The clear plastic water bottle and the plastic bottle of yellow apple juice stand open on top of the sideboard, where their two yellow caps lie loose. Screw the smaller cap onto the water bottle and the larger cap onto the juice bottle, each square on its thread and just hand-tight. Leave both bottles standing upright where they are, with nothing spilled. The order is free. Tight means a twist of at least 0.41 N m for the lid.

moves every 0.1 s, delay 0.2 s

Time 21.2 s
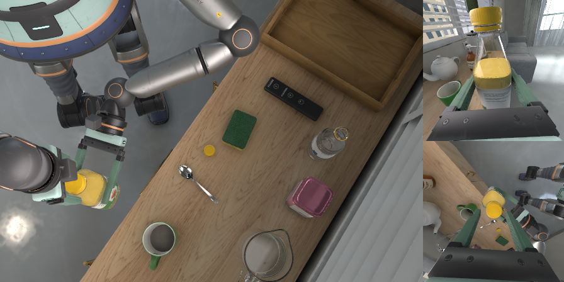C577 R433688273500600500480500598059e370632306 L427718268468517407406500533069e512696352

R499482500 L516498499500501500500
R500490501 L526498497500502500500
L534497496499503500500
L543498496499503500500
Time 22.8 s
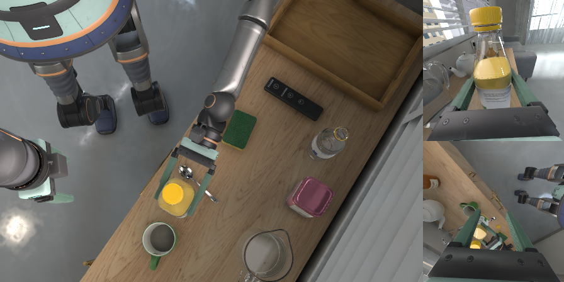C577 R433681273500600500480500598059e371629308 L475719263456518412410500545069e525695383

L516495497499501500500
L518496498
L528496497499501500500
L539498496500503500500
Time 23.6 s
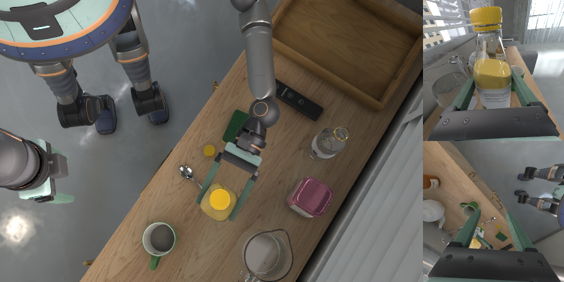C577 R433681273500600500480500598059e371629308 L498719260452518414413500549069e518706384

L509520496500500500500
L505516498
L502511499
L501508500
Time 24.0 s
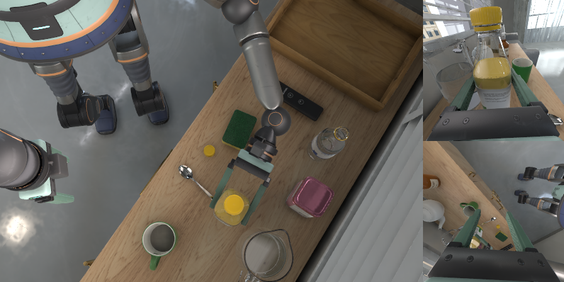C577 R433681273500600500480500598059e371629308 L504729258452517414413500549069e513711378

L500503500
hold
hold
hold
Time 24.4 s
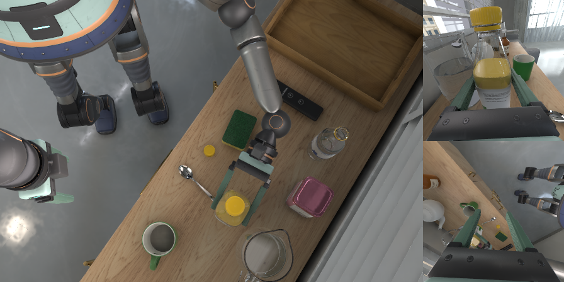C577 R433681273500600500480500598059e371629308 L504731257452517414413500549069e512712378

hold
hold
R499499500
hold
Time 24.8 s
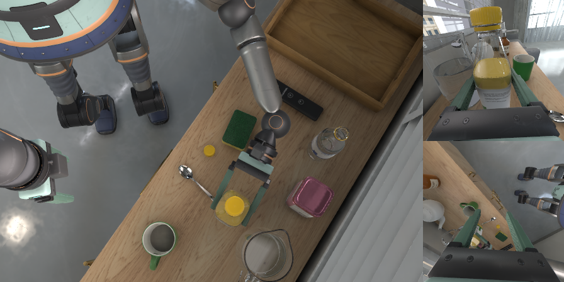C577 R433681273500600500480500598059e371629308 L504731257452517414413500549069e512712378

hold
hold
L500500500
L500501500
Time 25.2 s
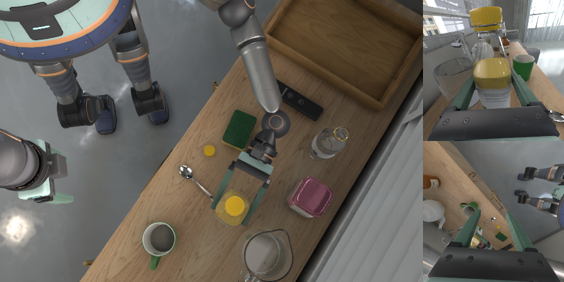C577 R433680273500600500480500598059e371629308 L504731257452517414413500549069e512712378

hold
L500502500500500500512
hold
hold
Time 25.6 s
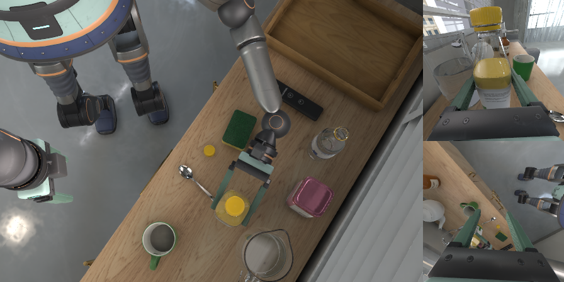C577 R433680273500600500480500598059e371629308 L504731257452517414413500549069e512712377

hold
L500501502
L504500509
L510500518e508495516
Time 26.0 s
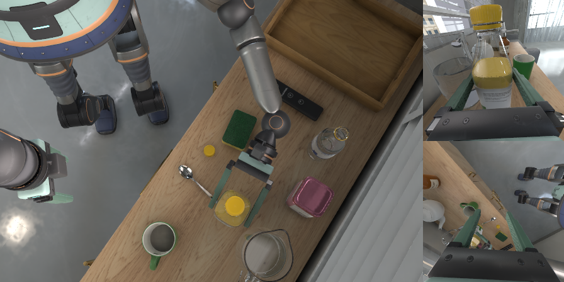C577 R433680273500600500480500598059e371629308 L504732257452517414413500549080e512712377

L516500530
L520499539500501499500
R500500500 L520496542497502493500
L516495539493504484500
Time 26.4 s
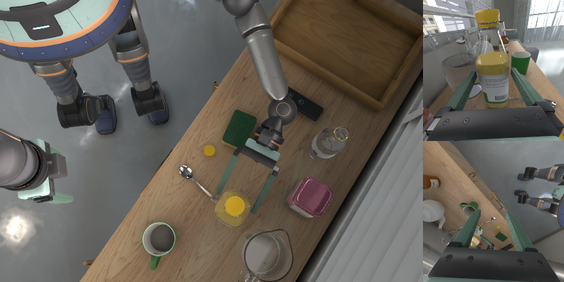C577 R433680273500600500480500598059e371629308 L509732267452517414413500549080e515711384

L506496528490507472500
L497498518489509462500
L490500511492511458500
L489501508495512457500
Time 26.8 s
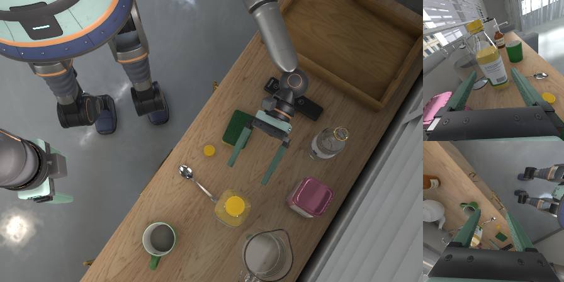C577 R433680273500600500480500598059e371629308 L515731282452522415422533553080e517708398

L488501507496514456500e517470508
L487502506498516458495e519465503
L486503506501519458500e518464496
L486504506502522459495e516466490
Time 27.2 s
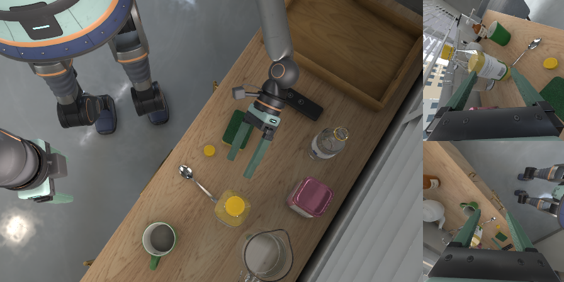C577 R433680273500600500480500598059e371629308 L510731286459545421470576558080e522699404

L487504505503524462500e512474486
L487505506505525464497e506489483
L488506506507527464500
L488507506508529466496
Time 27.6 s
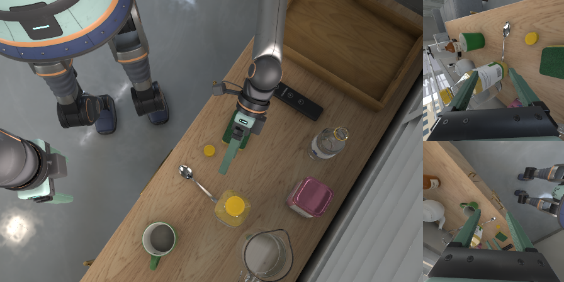C577 R433680273500600500480500598059e371629308 L504733289469569434538572558069e529685400

L488506506510532468500
L487507506512533470496
L488507506514533474500
L488508507516535476495
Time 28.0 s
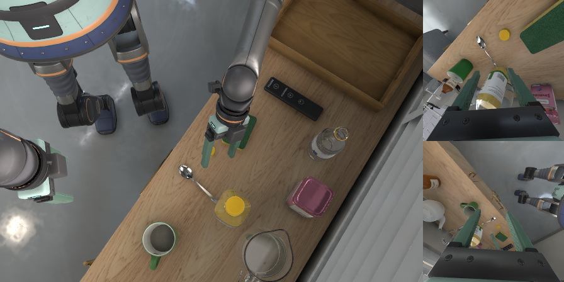C577 R433680273500600500480500598059e371629308 L499736292484588455589532533061e528688390

L489509507517536478500
L489509507519537481496
L490510508522537484500
L491512508523536487496
